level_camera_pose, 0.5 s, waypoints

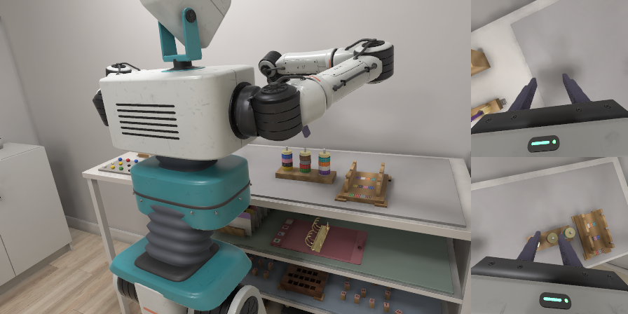R 193 301 1060, 35 90 24, 62 -3 -78, 48. L -87 378 1289, 17 97 19, 75 0 -66, 68. Base. Camera 476, -3 33 94, 100 9 0
R548575515535590524562497422048 L478594572517597519575500434068 B500500500

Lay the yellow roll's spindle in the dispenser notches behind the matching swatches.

R533588520556583505511498401051 L478595572
